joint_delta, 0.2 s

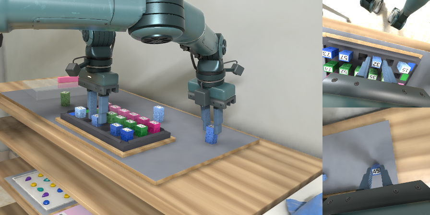R joints 91 15 -111 56 -83 63 25, 632 -111 54, 20 5 -98, 27 -96 0, 24. L joints 95 23 -109 109 89 -73 100, 386 51 57, 0 0 -100, -25 97 0, 34. Torso joints 362. Base. Camera 83 -792 358, 48 83 -29, 87 -49 6

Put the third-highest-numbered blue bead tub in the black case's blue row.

R511504503508502509503490 L509503508505510492500500
